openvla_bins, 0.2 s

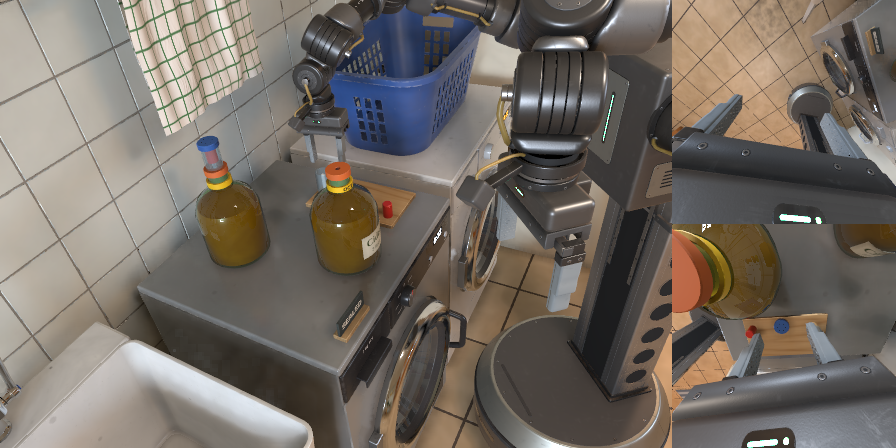R -19 -154 1225, 12 77 63, -93 -13 35, 60. L 221 44 602, 12 77 63, -20 -60 77, 110. Base. Camera 857, -12 -77 -63

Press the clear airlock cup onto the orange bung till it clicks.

123 127 161 136 183 172 140 128 128 128 128 128 128 255 128 128 128
